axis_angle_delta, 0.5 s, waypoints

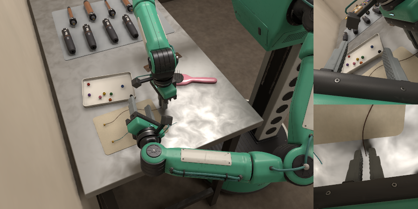R 513 119 17, 0 0 -100, 17 -99 0, 12. L 611 179 118, -9 -99 -6, -67 11 -73, 60. Base. Camera 716 741 789, -18 -62 -76, -95 31 -3

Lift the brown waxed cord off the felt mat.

right position: 0.0 0.0 -0.5; rotation: 0.36 -0.93 0.11 0.1; gripper: 0.0
left position: 0.0 0.0 0.0
base: 0.0 0.0 0.0
